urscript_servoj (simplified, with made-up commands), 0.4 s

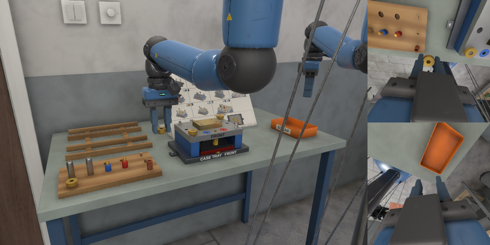R joints 28 -6 115 0 -108 -60, 354 -362 184, 0 0 -100, 53 -85 0, 37. L joints 4 -6 106 0 -100 -13, 396 241 135, 0 0 -100, -16 -99 0, 28. Torso joints 843. Base. Camera -254 520 384, 83 -46 -31, -48 -88 -1
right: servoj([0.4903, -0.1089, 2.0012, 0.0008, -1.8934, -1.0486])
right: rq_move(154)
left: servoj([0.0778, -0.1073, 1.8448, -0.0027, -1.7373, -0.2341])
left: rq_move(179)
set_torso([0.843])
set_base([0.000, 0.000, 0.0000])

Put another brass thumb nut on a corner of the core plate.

left: servoj([-0.1260, -0.1050, 1.8433, 0.0004, -1.7399, 0.2716])
left: rq_move(206)
set_base([0.000, 0.000, -0.0001])
